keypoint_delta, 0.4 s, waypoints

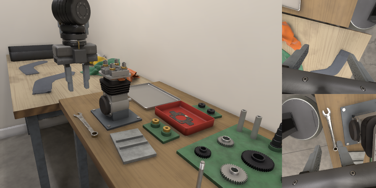R -181 203 561, 0 100 0, 83 0 56, 36. L -271 74 849, 0 100 1, -84 0 -55, 90. Base. Camera 339, 1 37 93, 100 -3 0

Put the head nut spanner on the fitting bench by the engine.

R521434452500500499500500499 L500500500 B500500500
